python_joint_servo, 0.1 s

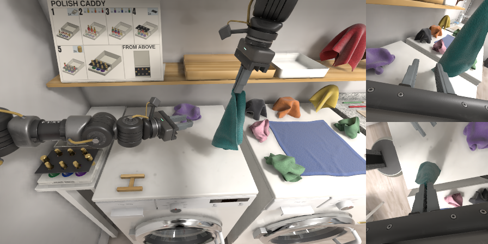R joints 137 23 -119 89 -73 47 -115, 534 -189 333, 0 15 -99, 100 1 0, 3. L joints 85 32 -102 115 -1 -25 -94, 564 -39 183, 48 -84 -27, -87 -50 0, 33. Torso joints 703. Base. Head -3 41. Camera 134 -4 557, 75 -4 -66, -5 -100 0
right.servo_j([2.394, 0.393, -2.079, 1.561, -1.272, 0.817, -2.010])
right.gripper.move(0.003)
left.servo_j([1.491, 0.553, -1.776, 2.012, -0.025, -0.429, -1.636])
left.gripper.move(0.033)
torso.move(0.703)
base.move(0.000, 0.000, 0.000)
head.move(-0.052, 0.720)

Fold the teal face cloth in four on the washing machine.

right.servo_j([2.416, 0.392, -2.112, 1.580, -1.229, 0.825, -1.943])
right.gripper.move(0.001)
left.servo_j([1.490, 0.552, -1.776, 2.015, -0.024, -0.434, -1.637])
head.move(-0.051, 0.719)
